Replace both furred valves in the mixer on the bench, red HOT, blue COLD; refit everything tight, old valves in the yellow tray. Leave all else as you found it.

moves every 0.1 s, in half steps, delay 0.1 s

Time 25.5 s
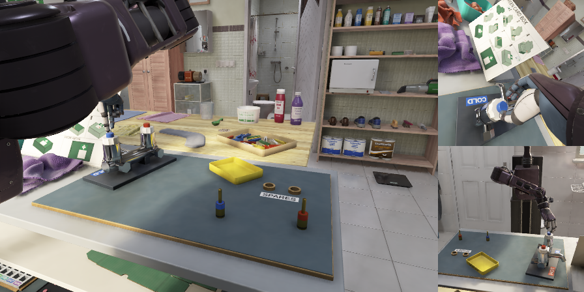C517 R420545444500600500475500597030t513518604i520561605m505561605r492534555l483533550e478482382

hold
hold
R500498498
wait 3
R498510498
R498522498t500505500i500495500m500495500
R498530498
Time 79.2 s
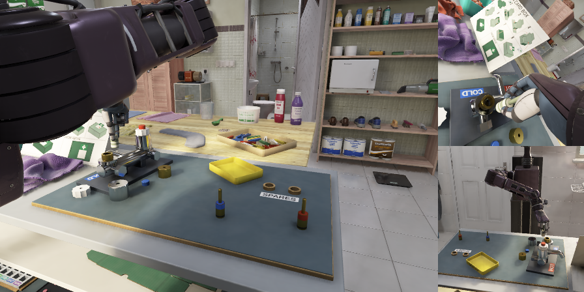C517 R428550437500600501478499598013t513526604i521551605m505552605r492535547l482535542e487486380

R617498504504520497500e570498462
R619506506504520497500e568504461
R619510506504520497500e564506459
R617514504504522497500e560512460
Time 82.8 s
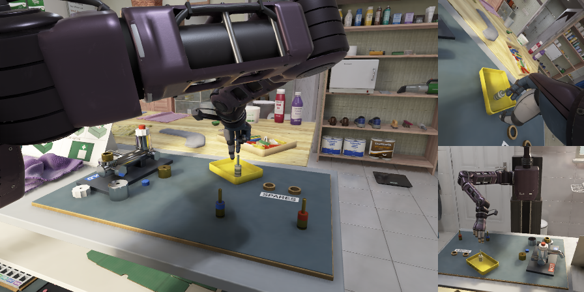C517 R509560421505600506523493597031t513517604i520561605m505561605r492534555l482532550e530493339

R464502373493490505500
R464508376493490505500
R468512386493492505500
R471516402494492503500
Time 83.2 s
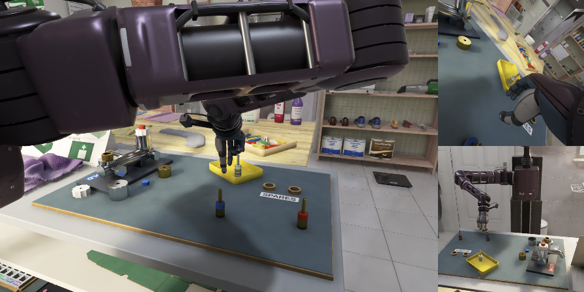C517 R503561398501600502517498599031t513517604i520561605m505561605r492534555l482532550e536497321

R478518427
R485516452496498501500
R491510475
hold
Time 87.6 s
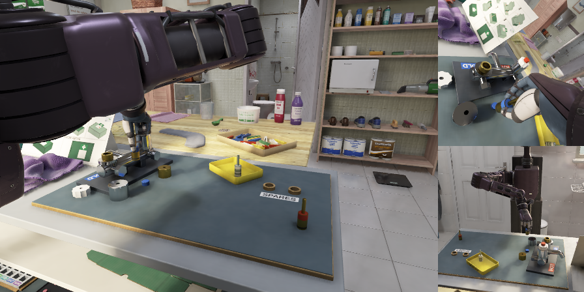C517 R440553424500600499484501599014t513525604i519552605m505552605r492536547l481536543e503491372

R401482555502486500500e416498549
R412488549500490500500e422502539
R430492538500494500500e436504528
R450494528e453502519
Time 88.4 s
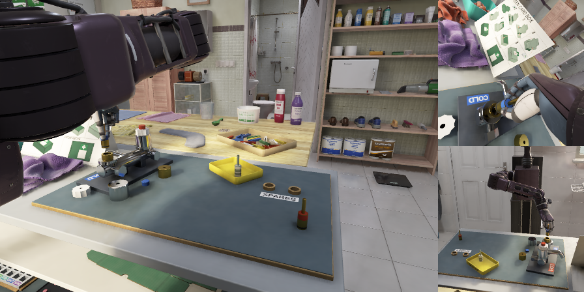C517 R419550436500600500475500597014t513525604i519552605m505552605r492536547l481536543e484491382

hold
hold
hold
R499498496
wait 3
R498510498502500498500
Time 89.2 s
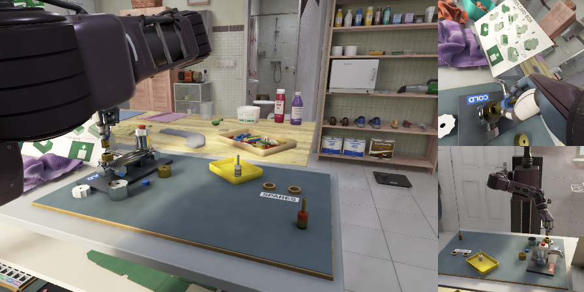C517 R419550436500600500475500597014t513525604i519552605m505552605r492536547l481536543e484491382

R496522499503500495500
R496526499
R498522498
R498518498
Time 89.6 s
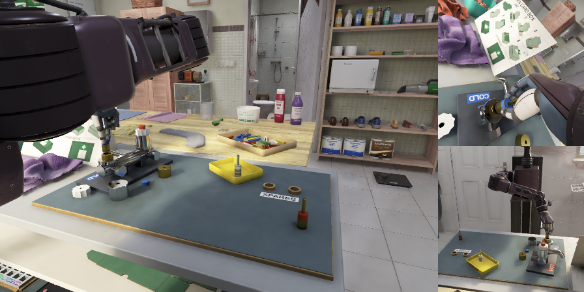C517 R419554436502600501475499597014t513525604i519552605m505552605r492536547l481536543e483493382

R500514498
R498512498
R498516498
R498514498
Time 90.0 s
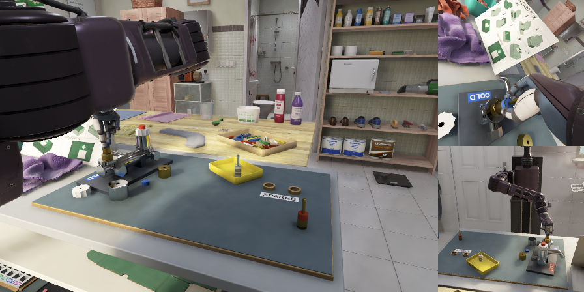C517 R419556436502600502475499597014t513525604i519552605m505552605r492536547l481536543e483495383

hold
hold
R500512498t501520492i499489496m500490495
R498514498t501521492m500489495
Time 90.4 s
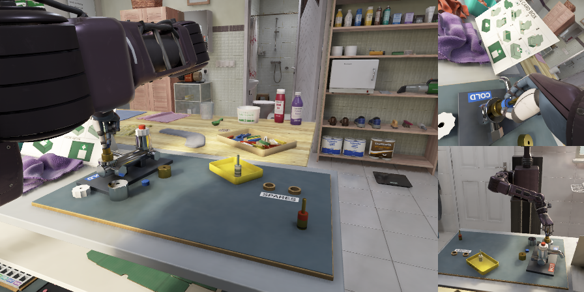C517 R419556436501600502475498597013t513525604i520551605m505552605r492536547l481536543e483495383

R498514498
Rt502521492
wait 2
R498506498t501511497i499494499m499494498
R498500498t500499500i500499500m500499500
Rt500498500i500502500m500502500
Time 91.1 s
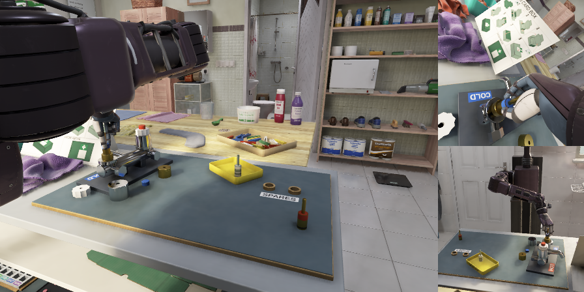C517 R419556436502600502475499597014t513525604i521551605m505552605r492536547l481536543e483495383

R500498498t500496500i500504500m501504500
R499484496t500490500i501512500m500511500r500500501l500500501
R498466498t500487500i499514500m500514500r500498505l501498503
R496448503498500502500t500492500i499510500m499510500r500498505l501497504e497466496
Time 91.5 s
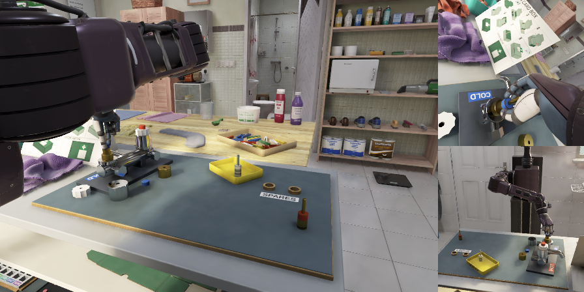C517 R419556436502600501475499597024t512520604i521557605m506557605r492536547l481536543e483495382

R496440509m499504500r500498503l500499503
R494446511498500502500r500500504l500500502
R494462511l500500501
R495480507l500500501
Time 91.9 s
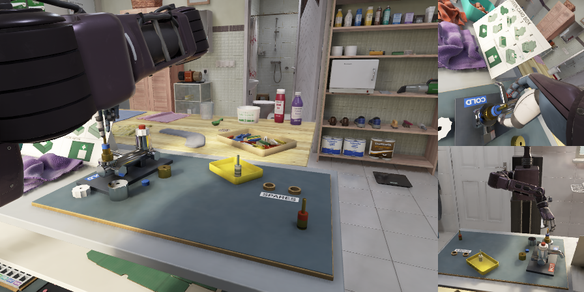C517 R419545438500600500475500597042t512512604i520566605m505567605r492534553l482534547e483488382

Rr500500502l500500501
Rl500500501
Rl501499502
hold
R497500507l500500501
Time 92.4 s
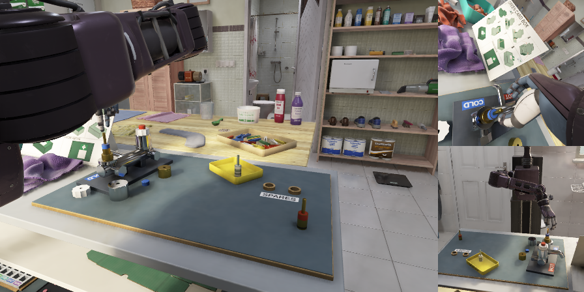C517 R418543439500600500475500597042t512512604i520566605m505567605r492534556l482533549e482488382

R494500522l500500501
R493502526
R493508518
R497514505
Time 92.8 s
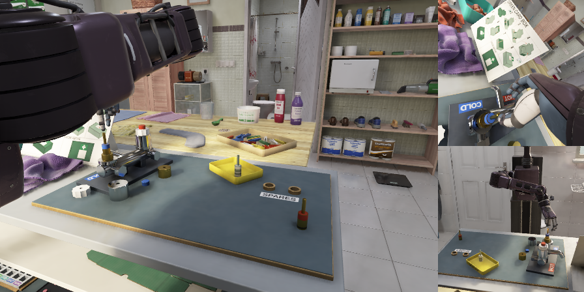C517 R418543442500600500475500597042t512512604i520566605m505567605r492534556l482533550e480489382

R500516498
R500516498
R500518498t500500501
R498522500
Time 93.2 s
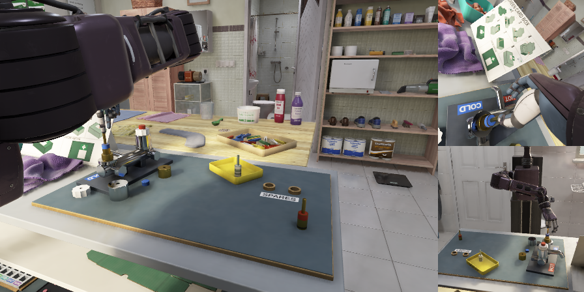C517 R418546442500600500475500597042t512512604i520566605m505567605r492534556l482533550e480491383

R498528500
R498530502t502500501
R498532502
R498530500t503499501
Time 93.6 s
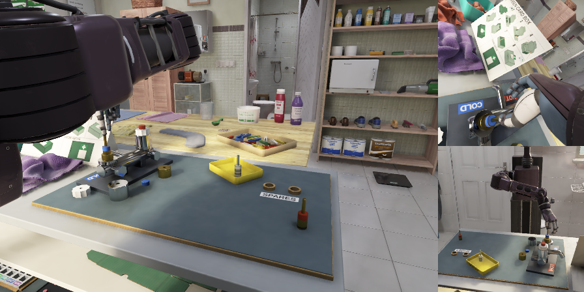C517 R418548442500600500475500597041t511512604i520566605m505567605r492534556l482533550e479492383

R500530500
R500526500t503499501
hold
R498526502
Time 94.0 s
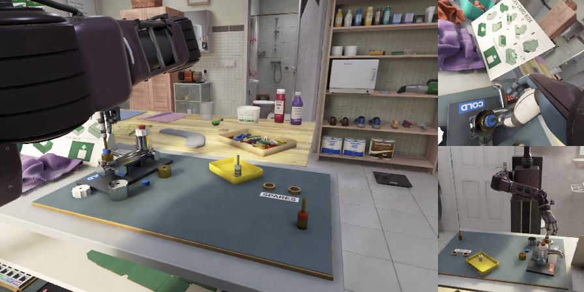C517 R418549442500600500475500597041t511513604i520566605m505567605r492534556l482533550e479493383

Rt504498501
hold
R498522502e502504500
R498510502t505498501e500496500
R500496498t503498500i500495500m500496500
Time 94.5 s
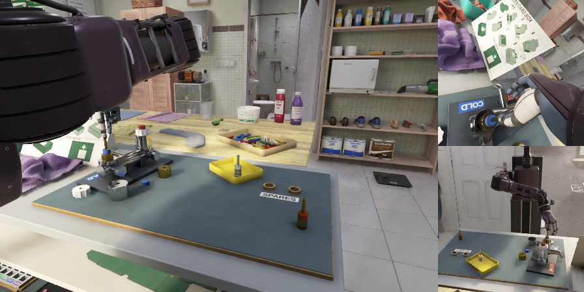C517 R418549442500600499475501597041t511513604i520566605m505567605r492534556l482533550e479493383

R501492486t501499500
R504494469m500495500
R507510462t500505500m500499500r500500499
R507528464t500510499i499497499m500498499r500500498l500500498
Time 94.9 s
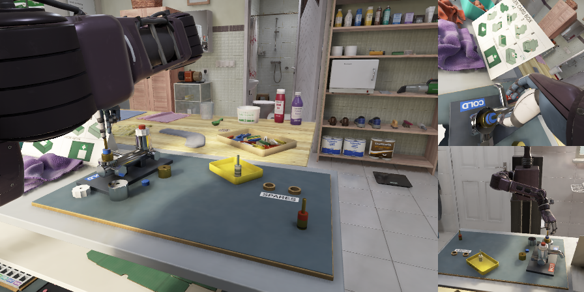C517 R418549439500600500475500597038t513512605i520562605m505562605r492534556l482533550e482491382

R504544479t499504500i500499500m500499500r499500500l500501500
R500548492t500502500i500497500m500498500l500501500
R498542498t500505499i500495500m500496500r500500499l500500499
R498534498t500504500m500496500r500500501l500499500
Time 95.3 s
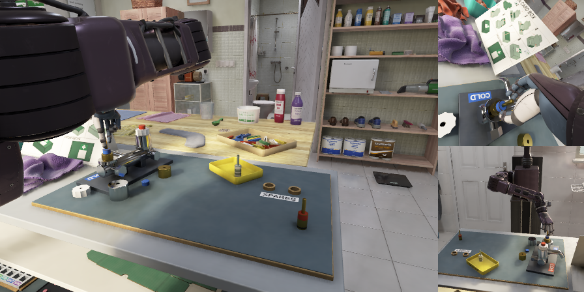C517 R420557436500600500475500597029t513518604i520559605m505560605r491534555l482533550e484496382

R498520498t500504500i500496500m500496500
Rt500503501i500496501m500496501r500500501
Rt500503500i500496500m500496500
Rt500504500i500499500m500496500
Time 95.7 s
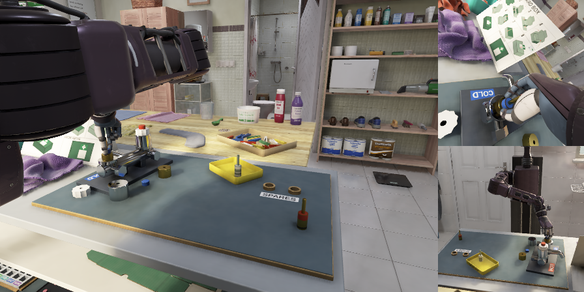C517 R419560436500600500475500597019t513523605i520554606m505555605r492534556l482532550e484498383

Rt500505500m500495500
Rt499500500i500498500m501500500
Rt500504499i499495499m500498499r500500499
Rt501509497i499493498m500496497r500500497l501501498
Rt501510497m500495498
Rt500507498i499495499m500496499
Rt500505499i499496499m500498499r500500498l500500498
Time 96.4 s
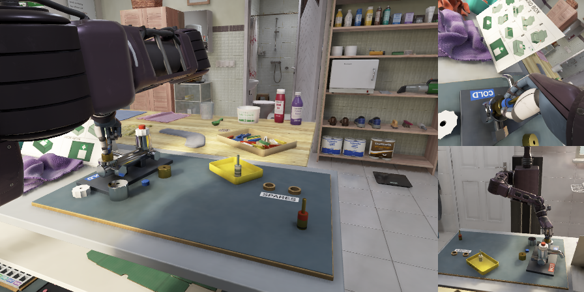C517 R419560436500600500475500597015t513525604i520553606m505554605r492534553l482533547e484498383

Rt500504499r500500498
R500496498t500503499i500497499m500498499r500500498l500500498e496490501
R500494498r500501499l500501499
Rr500501499
R498494498t500503499
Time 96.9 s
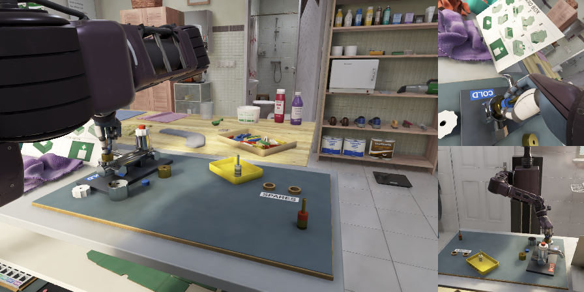C517 R419560436500600500475500597016t513525604i521553606m505554605r492534551l482534546e483497383

Rt501502499l500500501
Rr500500501
Rm500498499
hold
Rt500502500i499498500m500499500
R499496496t500501500i500499500
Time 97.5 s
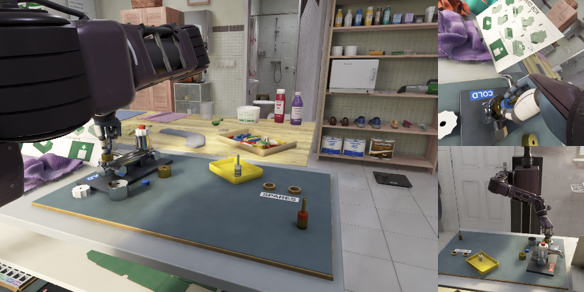C517 R419560436500600500475500597017t513524604i520553606m505554605r492534551l482534546e483497383

R499494496t500499500i500501500m500501500
Rt500497500i500503500m500503500
R498494498t500494500i500505500m500505500
R498484498i500507499m500505499r500500502l500500501
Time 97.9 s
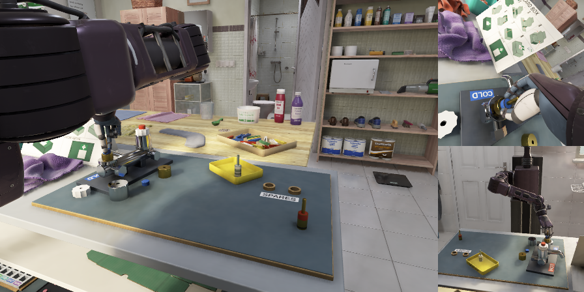C517 R419559436500600500475500597021t513522604i521555606m505556605r492534552l482534546e483496383

R498468500l500499502
R500452498i499503499m500502500r500499502l501499502
R502448500t500494500i499505500m500506500r500500502l501499502
R517466503500504500500t500489500i500509500m500510500
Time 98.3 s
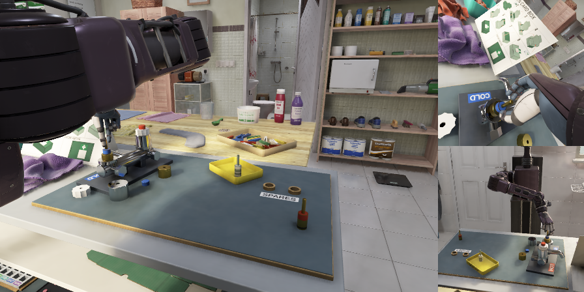C517 R420553436500600500475500597030t513518604i520562605m505561605r492534554l482533548e484493382

R536490509500510500500m500509500l500500501
R562520515500522500500i500505500r500500501l500500501
R577540520500530500500e531516490
R586556522500538500500
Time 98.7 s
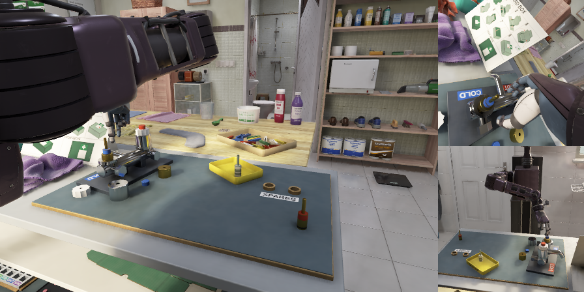C517 R428552438500600500484500599050t513508604i520570605m505571605r492534555l482533550e488492381

R588560522500538498500
R586562522500540498500
R583562521500538500500
R575558520500536500500
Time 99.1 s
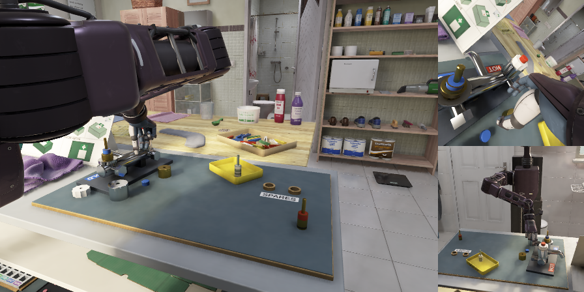C517 R447565443500600500513500599050t513508604i520570605m505571605r492534556l482533550e494500379

R566552516500530500500
R547538511502518498500
R532526506502508498500
R515512503e504502497
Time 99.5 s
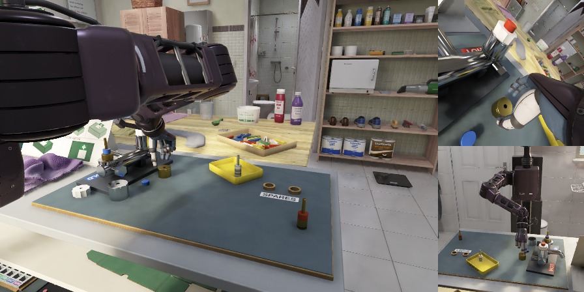C517 R457573446500600500527500596050t513508604i520570605m505571605r492534556l482533550e496506377

R504504501500502500500
hold
hold
hold
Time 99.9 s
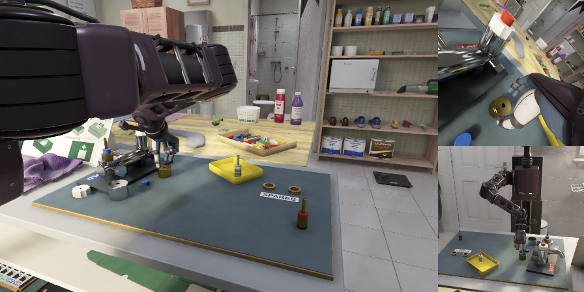C517 R458574446500600500528500596050t513508604i520570605m505571605r492534556l482533550e496505378

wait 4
R498512498
R496524499t500506500i500495500m500495500
R496534499
R498532500t500506500i500495500m500495500
R498522498t500505500i500495500m500495500
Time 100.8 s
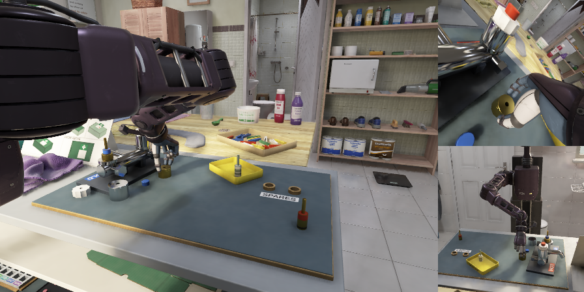C517 R458579446500600500527500596041t513512604i520566605m505567605r492534556l482533550e495509378

R498508498i500495500m500495500
Rt500499500i500495500m500498500
Rt500505500i500498500m500498500
Rt501513498i499496499m500495499r500500498l500500498
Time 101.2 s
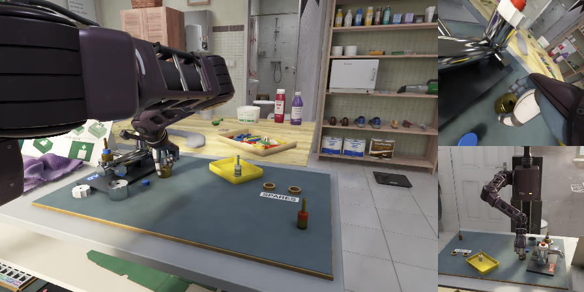C517 R458580446500600500528500596037t513513604i520563605m505564605r492534556l482533550e495510378

Rt501520496i499493499m500493498l501500498
Rr500500497l501500498
R498490498t501519496i499490498m499491497l501500498
R496472499500498500500t501518496m499490497r500500498
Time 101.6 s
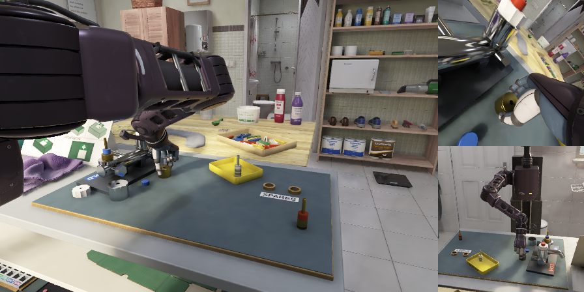C517 R458580446500600500528500596034t513516604i520563605m505563605r492534553l483533548e495510378

R487452496500490500500r500500498l500500498
R478440494500476500500r500500498l500500498e510456498
R470438491500466500500
R468442490500462500500r500500498l500500498
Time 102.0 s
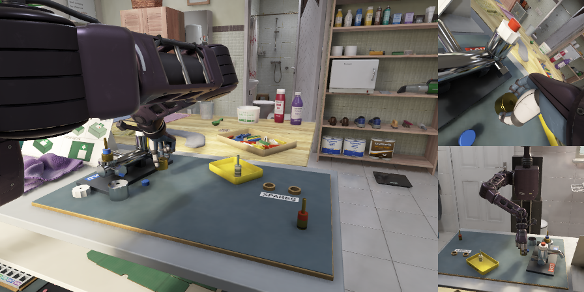C517 R455572446500600500518500598034t513516604i520562605m505563605r492534551l483533546e496505377

R463444489500460500500
R461448489500458500500
R461450489500458500500r500501498l500501499
R459450489500460500500
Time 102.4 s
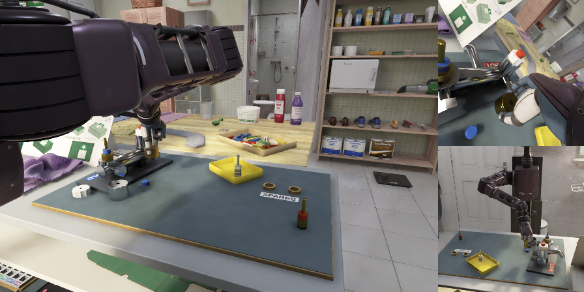C517 R448561444500600500488500599034t513516604i520562605m505563605r492534549l482533544e498497376

R459452487500460500500
R457452488500460500500e494470499
R457454488500458500500r499501499l500501500e494472499
R457452488500458500500
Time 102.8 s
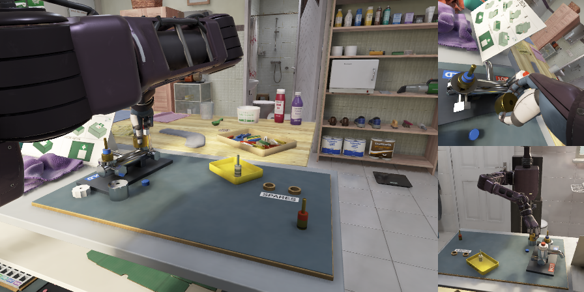C517 R441553442500600500465500594034t513516604i520562605m505563605r492535548l482534543e498493376

R455454488500460500500
R455456486500460500500
R455458486500460500500
R453458487500458500500
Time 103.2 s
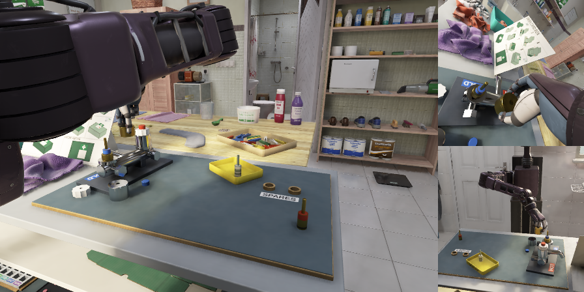C517 R433544440500600500442500581034t513516604i520562605m505563605r491535547l482535543e496490376

R450460485500460500500
R446462484500462500500
R450468485500470500500
R457476488500480500500
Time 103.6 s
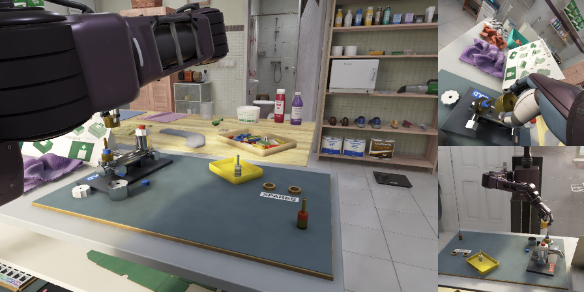C517 R423536437500600500421500562034t513516604i520562605m505563605r491535547l482535543e491490379

R470486491
R483494495
R493498497500500500500
hold
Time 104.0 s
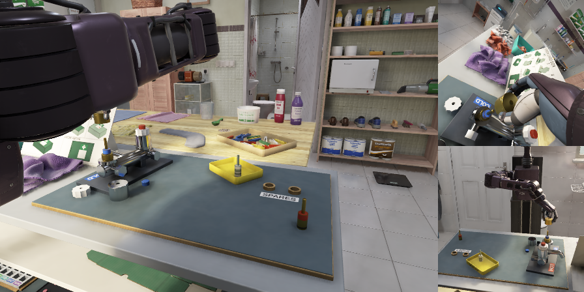C517 R419535436500600500419500559034t513516604i520562605m505563605r491535547l482535543e489490380

hold
R500514498498500498500e498502500
R500530500e493508505
R498544500497500496500
R498550498
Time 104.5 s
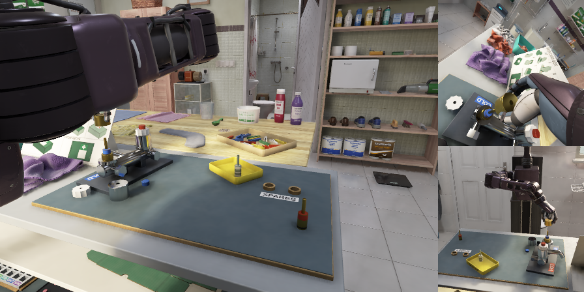C517 R419539436501600499419501559034t513516604i520562605m505563605r491535547l482535543e488491380

R497554496
R497552496
R498542498
R498530498
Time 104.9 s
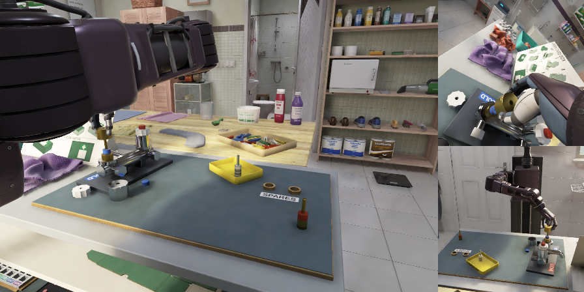C517 R419548436502600498419503559034t513516604i520562605m505563605r491535547l482535543e488495381

R498520498
R498516498
R498514498500500500500
R498512498
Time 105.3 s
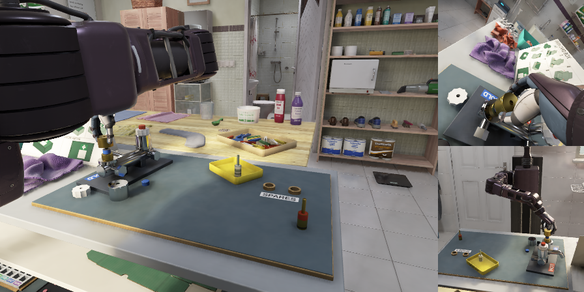C517 R419553436502600498419502559034t513516604i520562605m505563605r491535547l482535543e488499381

R500508498
hold
hold
hold
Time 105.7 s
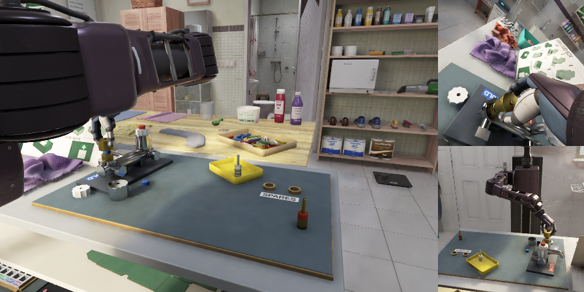C517 R419555436502600498419502559034t513516604i520562605m505563605r491535547l482535543e488500381

R498510498502500502500
R497522496503500504500
R497526496
R498520498502506502500e500502500
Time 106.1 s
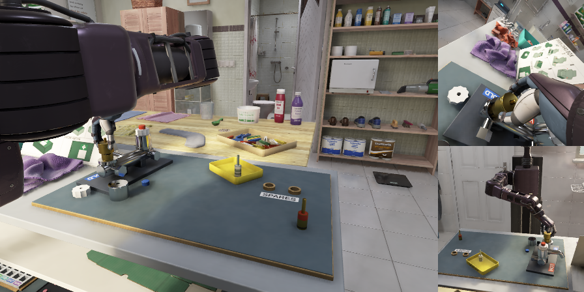C517 R419557436500600499419501559034t513516604i520562605m505563605r491535547l482535543e488501381

R500512498502534500500e500488500
R497506496500564498500e502506500
R497504496500590498500e494524503
R500504498500608500500
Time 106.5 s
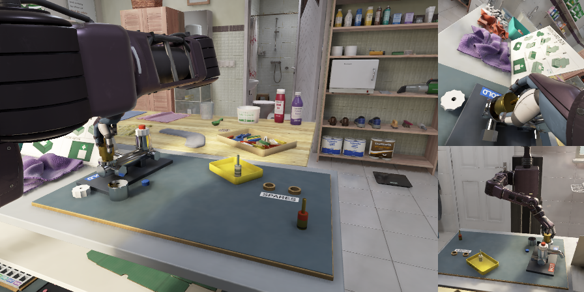C517 R419559436501600499443501582034t511516604i520562605m505564605r491535547l482535543e488503381

R500504498502620500500
R500502498500624500500
R497502496502610500500t501511498i499494499m501494499
R499502496502568500500t500502500i500499500m500499500
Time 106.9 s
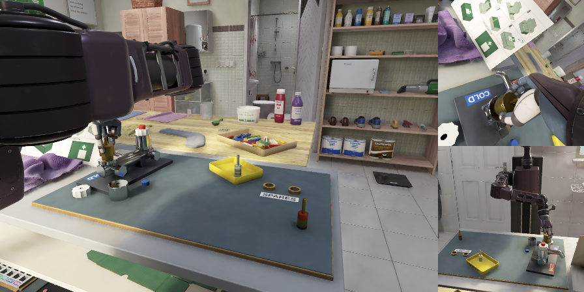C517 R419559436500600499507501600034t512516604i520562605m505564605r491535547l482535543e481504384

Rt499498500i500502500m500502500
Rt500496500i500503500m499503500
R500500498498490498500t500491500i500507500m499507500r500500501l500500501
R500500498498460498500t501480500i499521499m500521499r500498503l500499503
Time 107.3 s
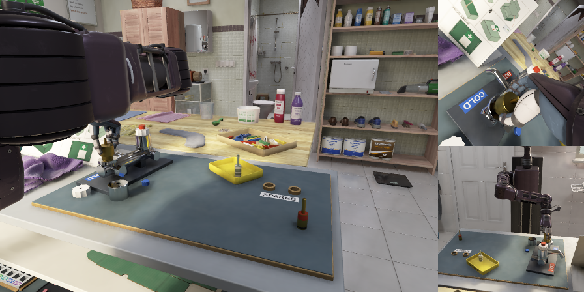C517 R419559436500600500525500597043t511512604i520567605m505568605r491535547l482535543e475505385

R500498498500434500500t501477499i499522499m500522500r500499505
R500498498500418500500i500514499m501515500r500499503l501499504
R498498502500424502500t501493499i500506499r500500502l501499503
R494500509500444502500r500500502l501499503
